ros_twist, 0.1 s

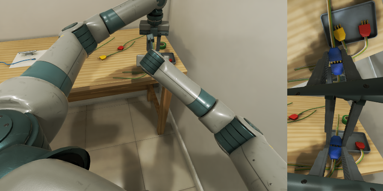R 674 346 73, 73 41 -55, 49 -87 0, 31. L 709 365 72, -2 -1 -100, 48 -88 0, 31. Camera 122 45 523, 55 35 -76, 54 -84 0

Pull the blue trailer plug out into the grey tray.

right_twist: {linear: {x: -0.067, y: -0.035, z: -0.008}, angular: {x: 0.00, y: 0.00, z: 0.00}}
right_gripper: {position: 0.021}
left_twist: {linear: {x: 0.000, y: 0.000, z: 0.000}, angular: {x: 0.00, y: 0.00, z: 0.00}}
left_gripper: {position: 0.021}
